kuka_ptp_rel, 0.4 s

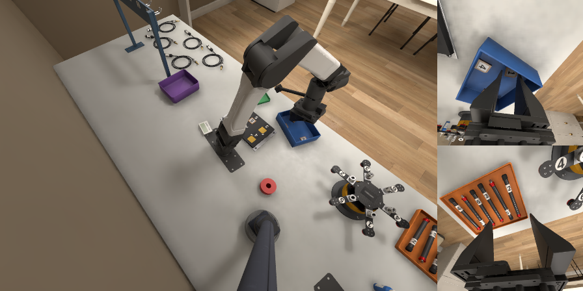R joints 0 22 78 77 89 2, 398 -294 120, 4 2 -100, 4 100 2, 75. L joints 11 15 109 53 81 -70, 384 254 23, 3 -17 -99, 99 16 0, 30. Camera -125 53 625, 25 38 -89, 84 -55 0

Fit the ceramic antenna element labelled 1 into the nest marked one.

L: PTP_REL {A1 0.00, A2 0.68, A3 0.55, A4 -1.11, A5 -0.08, A6 -0.12}
